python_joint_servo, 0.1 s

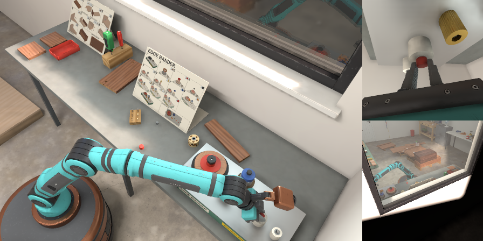R joints 66 32 61 5 49 -8, 495 -947 120, 31 -54 -79, 87 49 0, 22. Base. Camera -23 -933 1175, 51 38 -77, 62 -79 2
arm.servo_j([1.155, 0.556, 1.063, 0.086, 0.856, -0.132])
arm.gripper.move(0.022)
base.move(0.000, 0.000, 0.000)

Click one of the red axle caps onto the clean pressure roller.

arm.servo_j([1.154, 0.560, 1.081, 0.083, 0.844, -0.132])
arm.gripper.move(0.000)
